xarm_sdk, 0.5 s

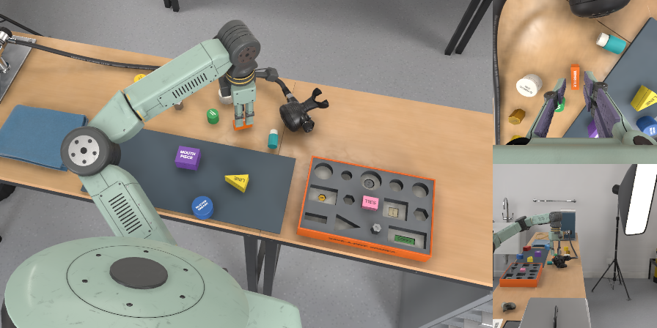R 700 23 61, -1 0 -100, -89 -45 0, 31. Camera 88 -147 1000, 45 12 -89, 22 -98 -2
arm.set_servo_cartesian([700.1, 22.9, 60.6, 179.8, 0.2, -63.4])
arm.set_gripper_position(221)

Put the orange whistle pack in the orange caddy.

arm.set_servo_cartesian([698.8, 22.0, 38.4, 179.8, 0.2, -63.0])
